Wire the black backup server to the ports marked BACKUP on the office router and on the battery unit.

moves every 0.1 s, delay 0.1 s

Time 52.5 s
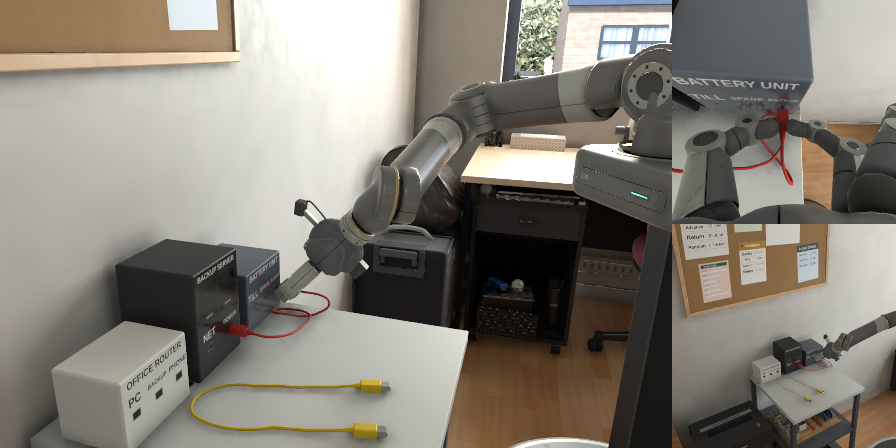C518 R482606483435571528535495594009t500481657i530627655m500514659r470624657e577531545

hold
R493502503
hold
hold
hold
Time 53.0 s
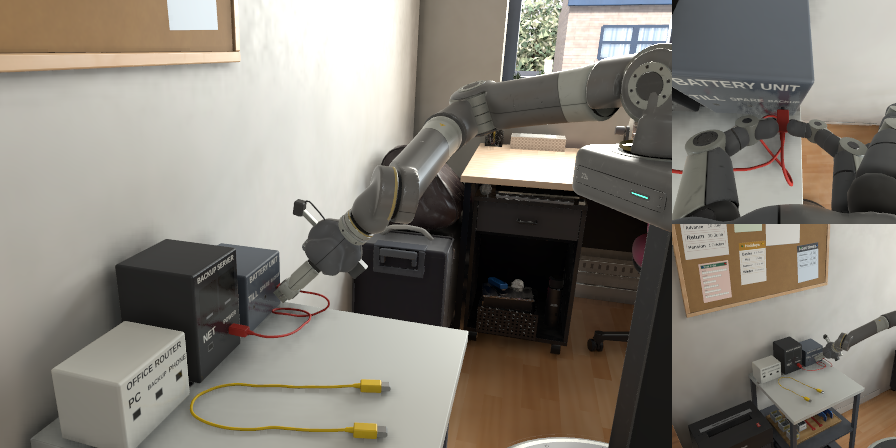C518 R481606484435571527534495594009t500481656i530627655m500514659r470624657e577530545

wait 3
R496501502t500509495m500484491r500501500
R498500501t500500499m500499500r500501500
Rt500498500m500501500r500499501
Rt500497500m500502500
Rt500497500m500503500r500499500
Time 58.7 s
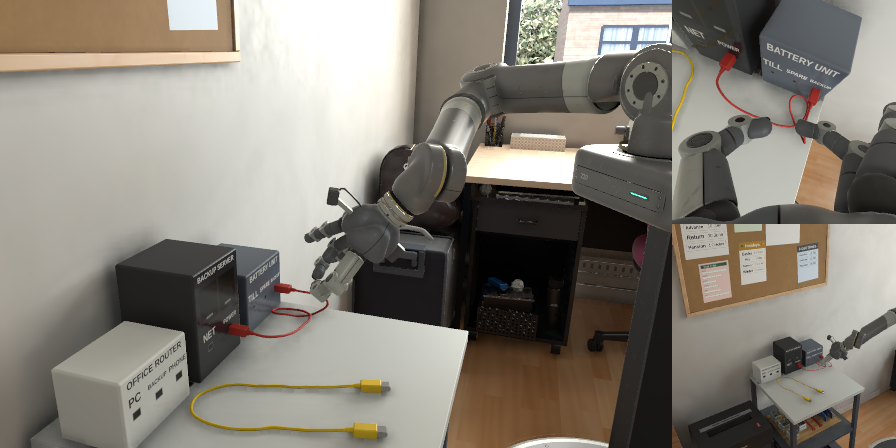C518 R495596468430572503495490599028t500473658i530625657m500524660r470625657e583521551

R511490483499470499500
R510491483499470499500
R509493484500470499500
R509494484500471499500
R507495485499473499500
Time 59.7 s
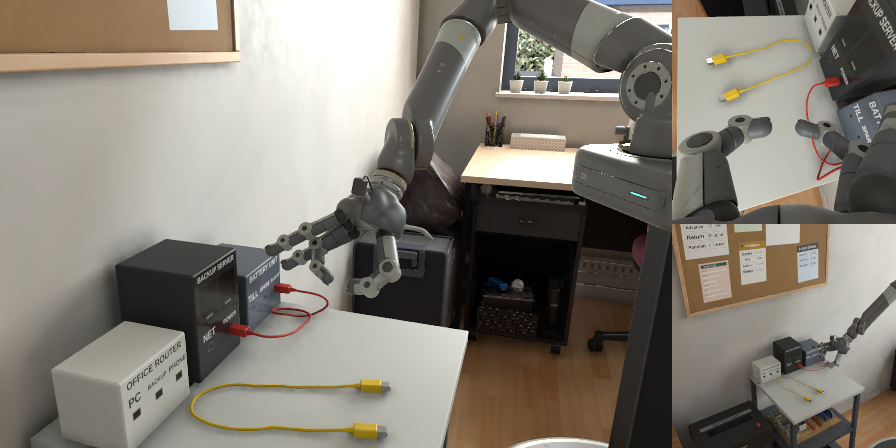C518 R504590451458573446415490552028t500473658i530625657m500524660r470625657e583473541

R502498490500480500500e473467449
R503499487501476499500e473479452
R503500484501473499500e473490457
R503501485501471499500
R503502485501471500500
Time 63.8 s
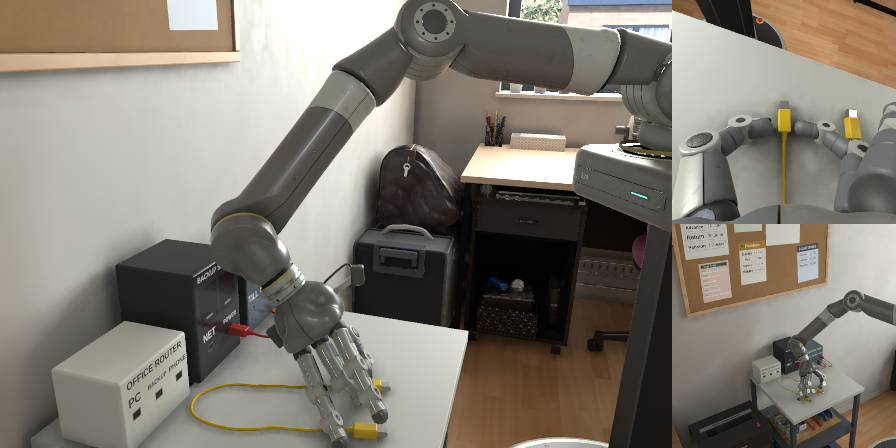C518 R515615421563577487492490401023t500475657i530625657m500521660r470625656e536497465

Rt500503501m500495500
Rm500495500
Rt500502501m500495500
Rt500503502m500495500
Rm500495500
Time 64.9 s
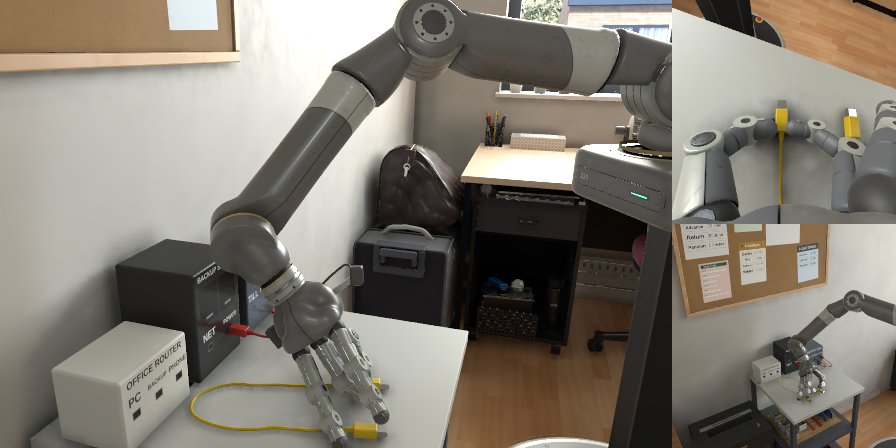C518 R514615421563577486492489401009t500480656i530618663m500513659r470624658e536497466

Ri500492506r500493506
Ri500492505m500464471r500493506
Ri500492505r500492506
R502502500
R502498500i500493504
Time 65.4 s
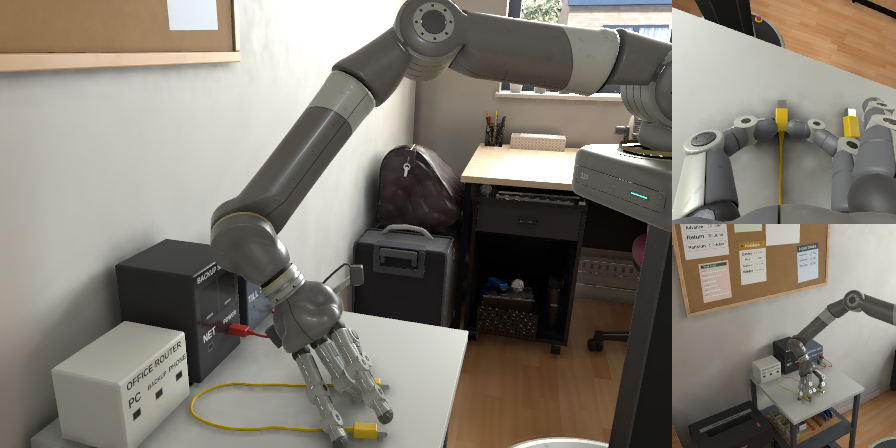C518 R514615421563577486492489401009t500480656i530606671m500512659r470623659e536497466

R502493501r500492506
R501489501m500463470r500492506
R500487500t500522486i500497501m500465472r500492506
R500488499t500519489i500495502m500468477r500492505
R500492500t500516491i500492504m500473481r500492505
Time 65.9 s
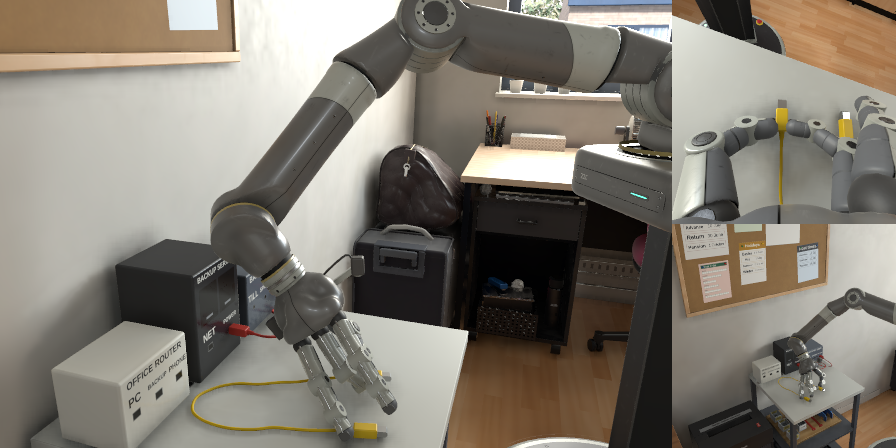C518 R515610421563576487492489401009t500480656i530599675m500513660r470612667e536492466

R500496500t500513493i500492504m500477486r500492505
Rt500511495i500495502m500481489r500492505
R500500500i500500499r500492504
Rt500512493m500480487r500491504
Rt500515492m500476484
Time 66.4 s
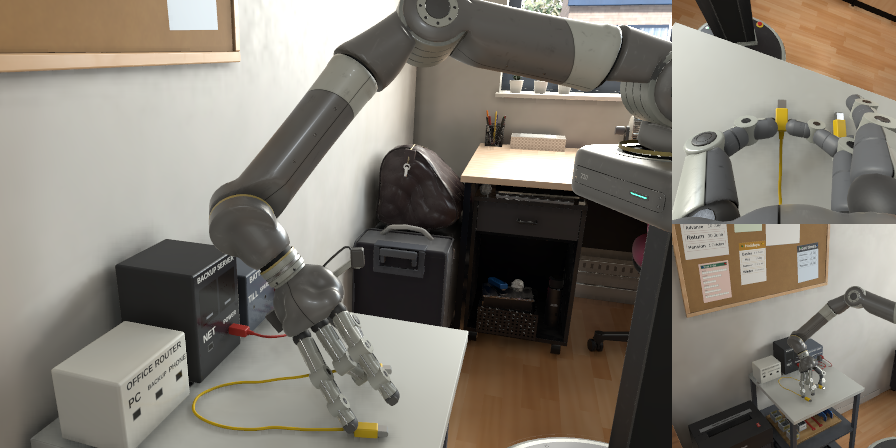C518 R515609421563576487492489401009t500480657i530591678m500512660r470602673e537492466

Rt500517490i500502499m500473481r500494503
Ri500507497r500507496
Ri500519490r500520488
Ri500524486r500523485
Ri500523485r500521486
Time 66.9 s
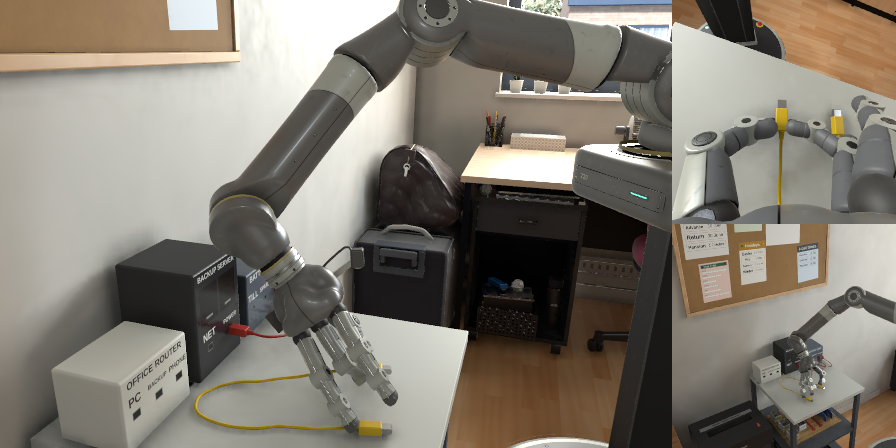C518 R515609421563576487492489401009t500480657i530604671m500512660r470608669e537492466

Ri500518486r500513490
Rr500508494
Ri500504496
hold
hold
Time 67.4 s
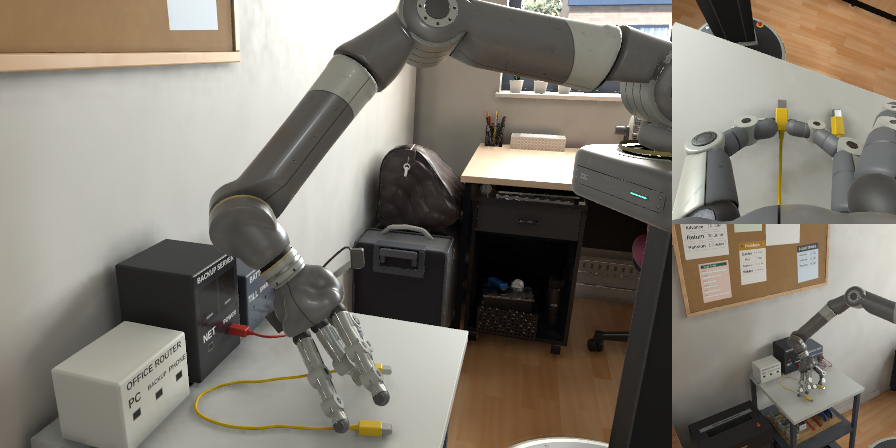C518 R515609421563576487492490401009t500480657i530624658m500512660r470625657e537492466

hold
R497491496500505500500
R494483492500511500500
R493481492500517500500
R494485492500522500500
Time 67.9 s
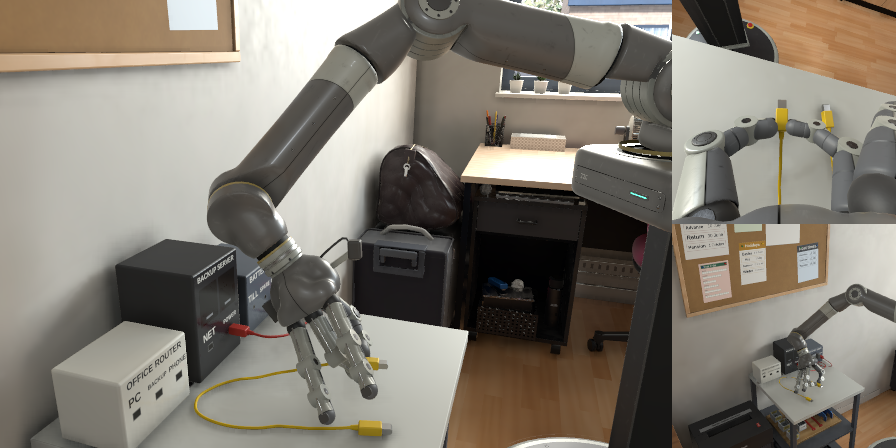C518 R513603418561576478477490403009t500480657i530623659m500512660r470626655e538487469

R493487493500525500500
R494488493500525500500
R493488493500526500500
R493489493500526500500
R493490493500526500500
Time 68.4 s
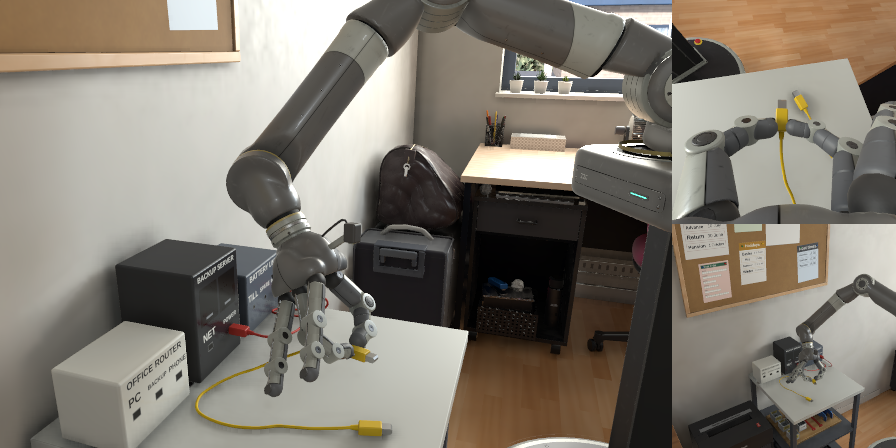C518 R508597413544577453435491425009t500480657i530623659m500512660r470626655e542477480

R493491493500526500500
R492492493500526500500
R492493493499526500500
R492493493499525500500
R492494493500525500500
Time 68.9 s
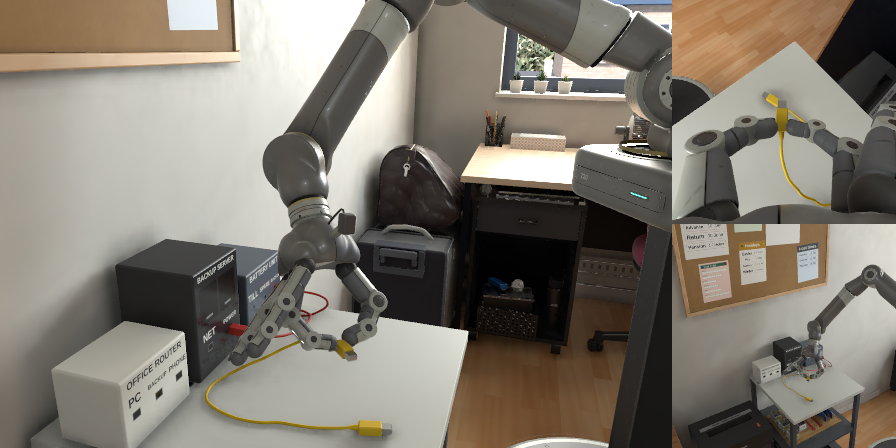C518 R504593409520576439409492460009t500480657i530623659m500512660r470626655e547468486

R491495494500526500500
R491496493500526500500
R491497494500526500500
R490497493500526501500
R490498494500525501500
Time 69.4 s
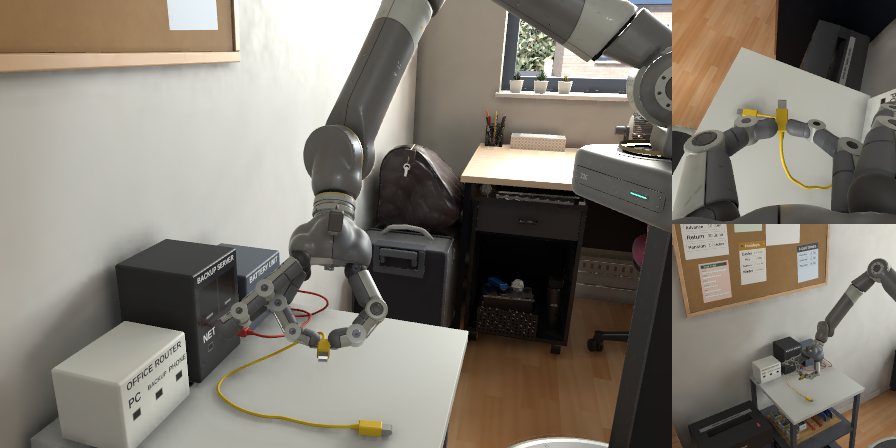C518 R498591406489577437401492508009t500480657i530623659m500512660r470626655e552461490

R490499494500525500500
R489500494500526500500
R488501494500526500500
R487501494500525500500
R486501494500525501500
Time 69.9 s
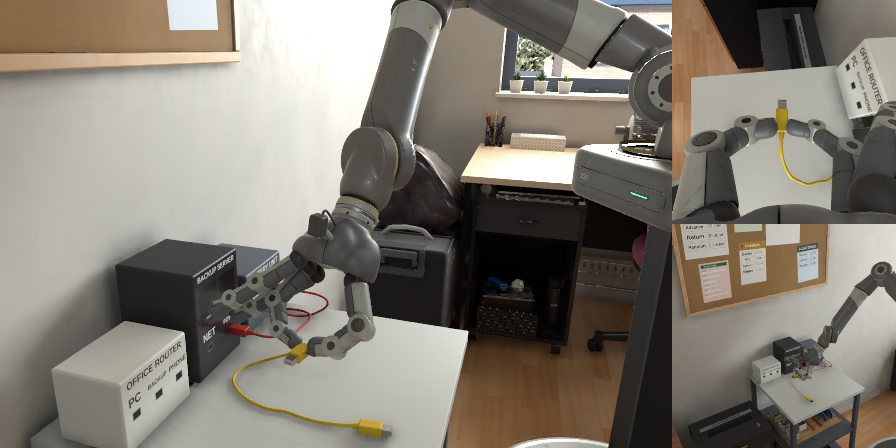C518 R491591403461577450416493554009t500480657i530623659m500512660r470626655e552468501

R486501494500526501500
R486502494499526501500
R485504493499526501500e485519480
R484505493500526500500e484516470
R483505494501526500500e485511465
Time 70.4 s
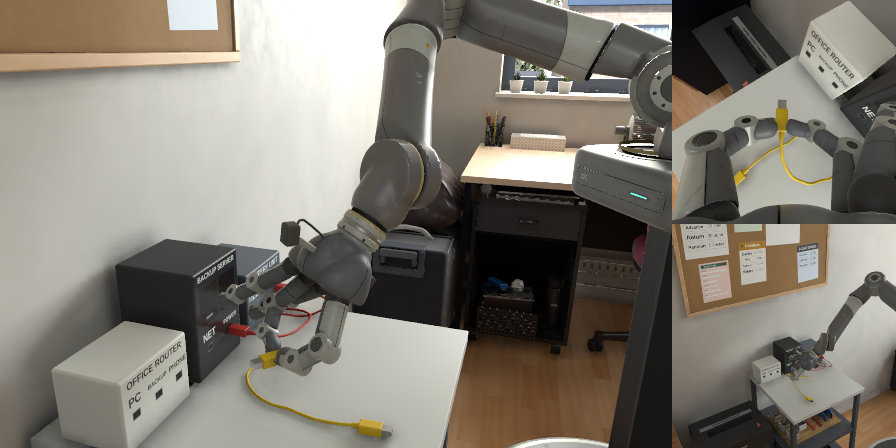C518 R483592401442577473452494587009t500480657i530623659m500512660r470626655e545481499

R483505494500525501500
R483507494500525501500
R481508494501526500500
R481508494501526500500e492512456
R481509495500525501500e494515458
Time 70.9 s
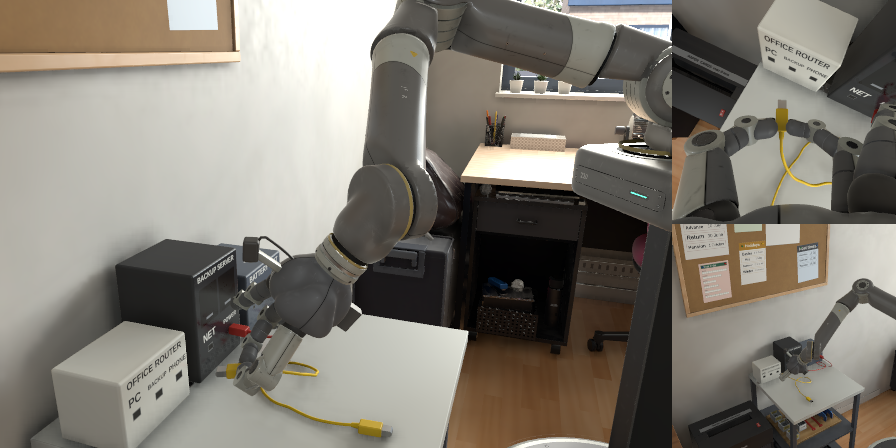C518 R473596399437578507504494600009t500480657i530623659m500512660r470626655e538488474

R479510495500523501500e495518459
R477511494500520501500e496522462
R477512496500514500500
R480511497500508500500
R488506499
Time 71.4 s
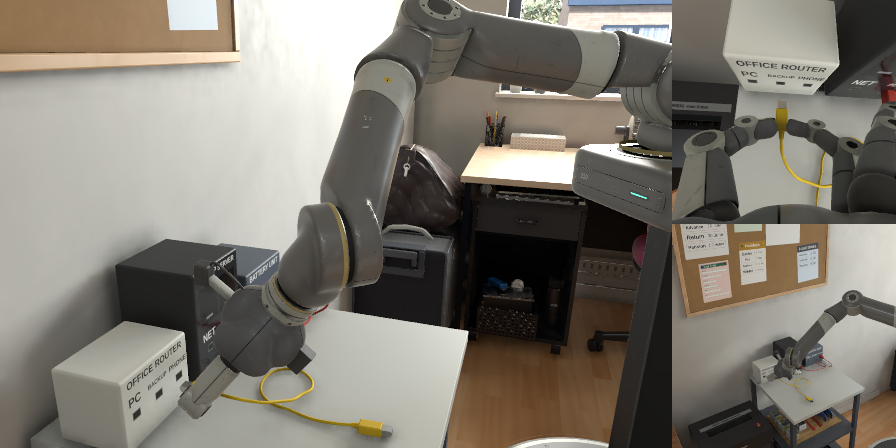C518 R462602397442578525534495594009t500480657i530623659m500512660r470626655e536497459

R496502499
hold
hold
hold
R498502501500501500500
R496504501
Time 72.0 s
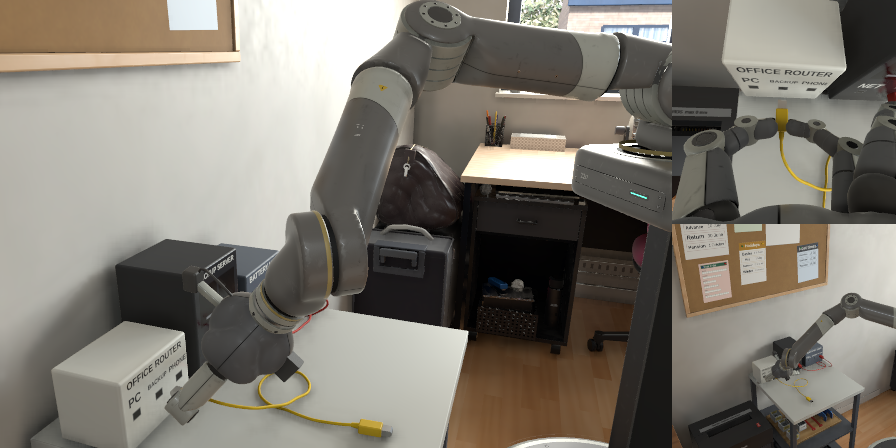C518 R460603397442577526535495593009t500480657i530623659m500512660r470626655e536500456

R495505501500501500500
R495505502500502500500
R494504502500502500500
R494503501
R495501501500501501500
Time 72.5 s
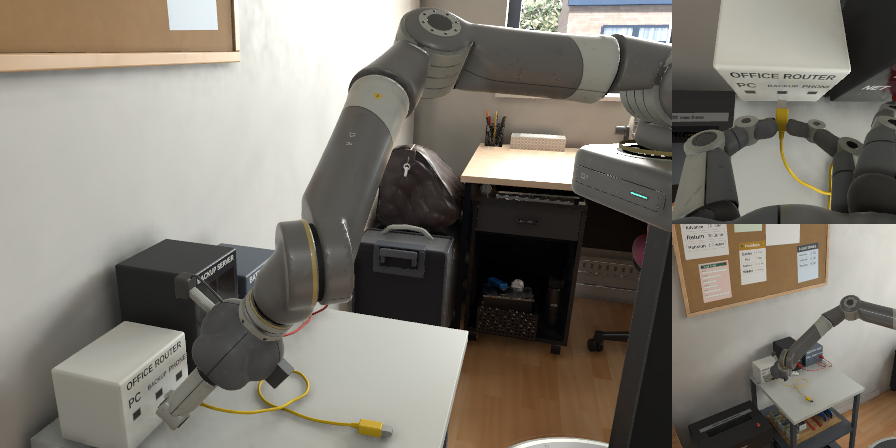C518 R457605398443577528538495592009t500480657i530623659m500512660r470626655e535502455

R496500502
R496500502500500500500
R496500502
R496499501
R496499501
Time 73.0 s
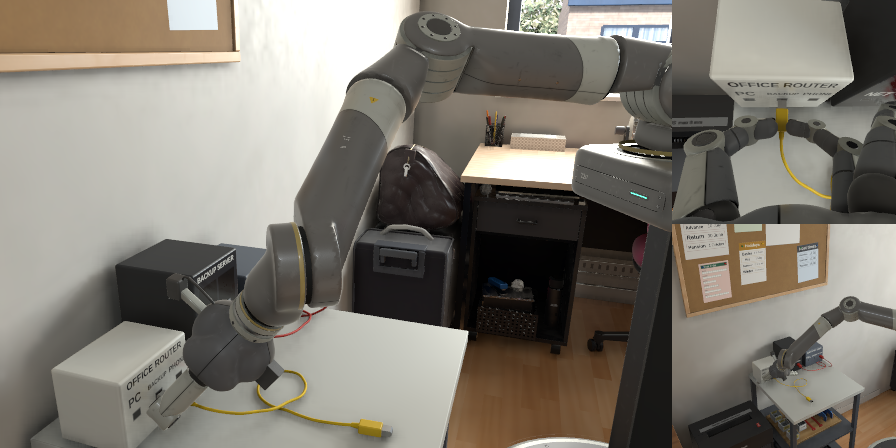C518 R455606399443577529539495592009t500480657i530623659m500512660r470626655e535503454

R496500501
R495499502
hold
hold
R497500501
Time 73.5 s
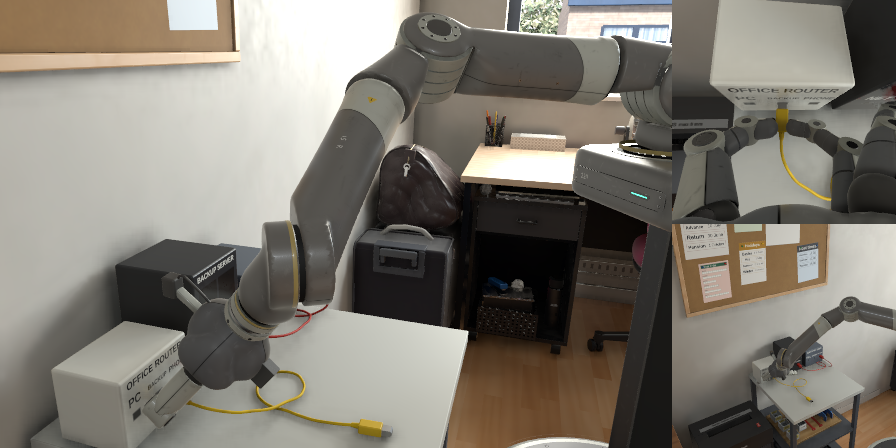C518 R454606399443577529539495592009t500480657i530623659m500513660r470626655e535504454

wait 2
R495500502
R494500502
R495501502
R495500502
R494501502
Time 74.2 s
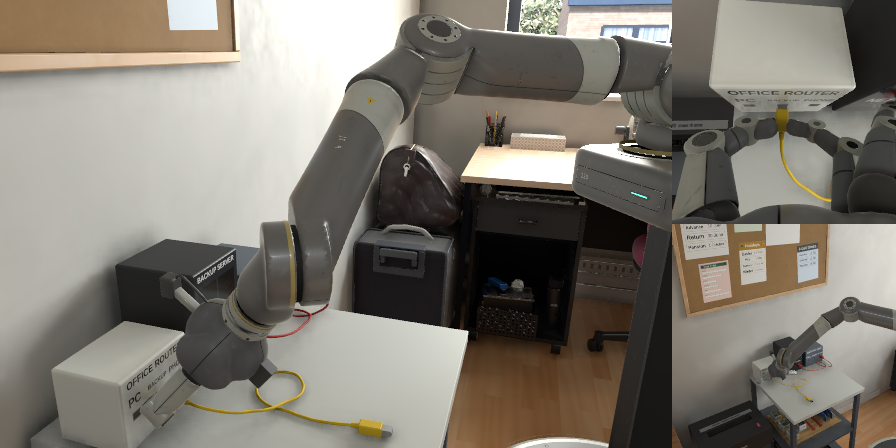C518 R453606400443577528539495592009t500480656i530623659m500513660r470626655e535504454

R494501502
R493501502
R493501503
R493501503
R492501503
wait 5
R495500502t500508496i500502498m500484492
R497500501t500501500i500501500m500499500
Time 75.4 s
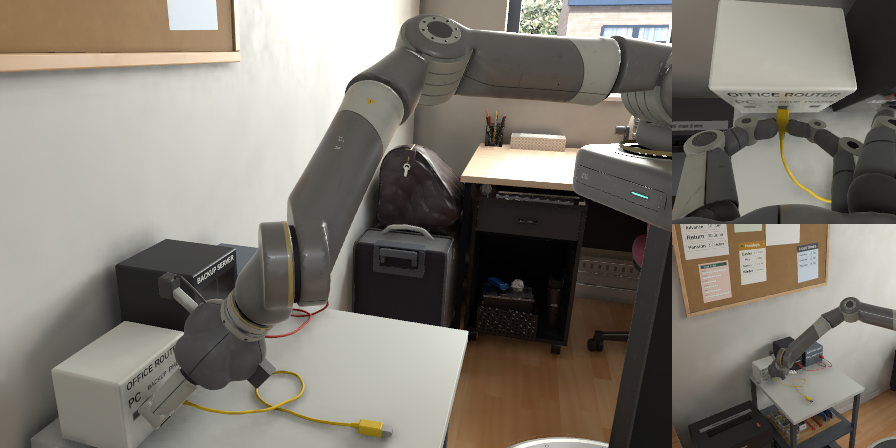C518 R453606400443577528539495592009t500481656i530623659m500513659r470626655e535504454

R498500501t500498500m500501500
Rt500497500m500502500
Rt500496500i500500501m500502500
R500501500i500498502m500502500
R506501498501500499500t500497500i500499501m500502500e500502500
